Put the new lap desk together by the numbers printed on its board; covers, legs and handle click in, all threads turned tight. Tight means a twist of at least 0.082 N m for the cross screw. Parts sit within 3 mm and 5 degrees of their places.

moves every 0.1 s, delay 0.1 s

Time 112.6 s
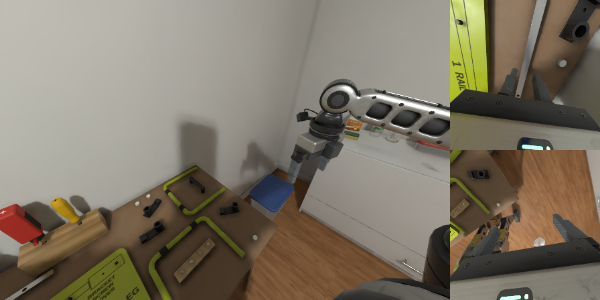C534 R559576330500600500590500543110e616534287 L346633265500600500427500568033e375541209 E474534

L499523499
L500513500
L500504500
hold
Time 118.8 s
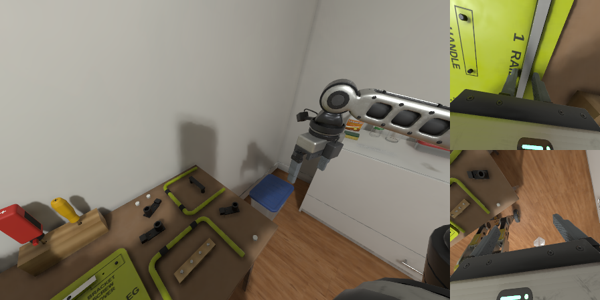C534 R559576330500600500590500543110e616534287 L383634259499600500425499566030e375540199 E475534

L521478525500476499500
L531485536500468499500
L536493543499464500500e502499550
L538497545500462500500e506500554
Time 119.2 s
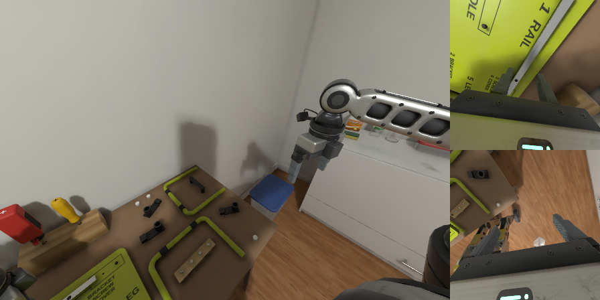C534 R559576330500600500590500543110e616534287 L394626271500600500406500534048e375539206 E474534

L538497546500461500500e511502554
L539498545500461500500
L539498545501461500500
L539497545501461500500
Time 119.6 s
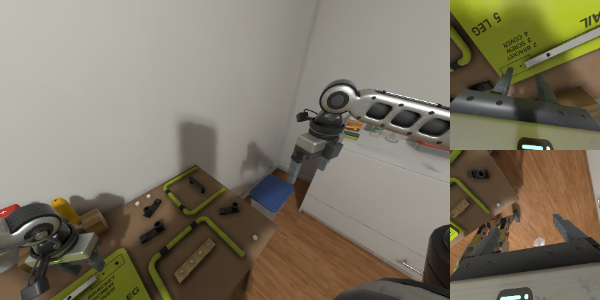C534 R559576330500600500590500543110e616534287 L413625294500600500405500470048e381541236 E475534

L539497545501462500500
L539498546501462500500
L538499545500462500500
L535500542500464500500e537505538
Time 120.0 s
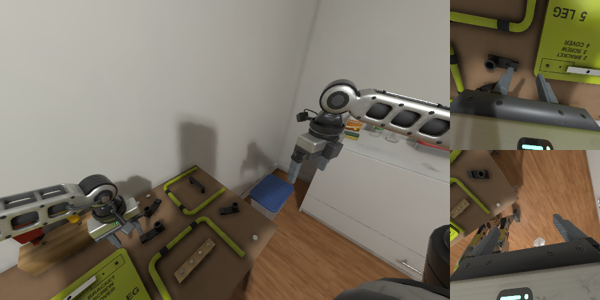C534 R559576330500600500590500543110e616534287 L428624311500600500432500427048e391544251 E474534

L531502537501468500500
L521508524501477500500
L510514511501487500500
L502510504501494500500
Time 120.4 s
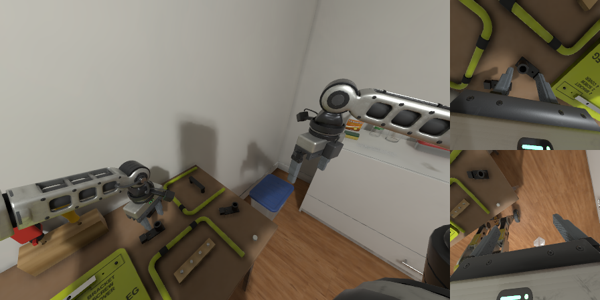C534 R559576330500600500590500543110e616534287 L439626324500600500467500406048e405547264 E474534

hold
L500500500
hold
L499502500
